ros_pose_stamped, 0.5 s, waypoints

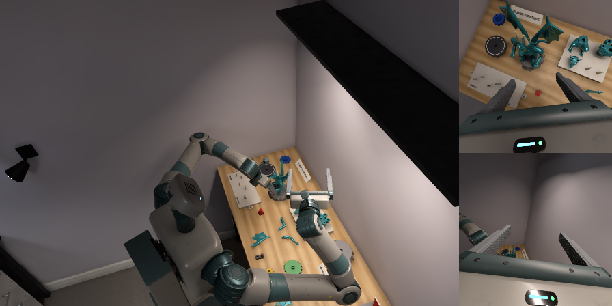R 540 -120 594, 69 71 -10, 72 -69 7, 128. L 575 207 183, 40 7 -91, 18 -98 0, 107. Base. Camera -131 -753 1611, 34 63 -69, 81 -57 -12
right_pose: {position: {x: 0.5405, y: -0.1196, z: 0.5941}, orientation: {x: -0.672, y: -0.310, z: -0.628, w: 0.241}}
right_gripper: {position: 0.1280}
left_pose: {position: {x: 0.5747, y: 0.2074, z: 0.1830}, orientation: {x: -0.975, y: -0.087, z: -0.206, w: 0.019}}
left_gripper: {position: 0.1069}
base: {forward: 0.0000, left: 0.0000, turn_left: 0.000}

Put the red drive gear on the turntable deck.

right_pose: {position: {x: 0.5405, y: -0.1206, z: 0.5940}, orientation: {x: -0.672, y: -0.310, z: -0.628, w: 0.241}}
left_pose: {position: {x: 0.5077, y: 0.1957, z: 0.0913}, orientation: {x: -0.974, y: -0.083, z: -0.209, w: 0.018}}
left_gripper: {position: 0.0276}
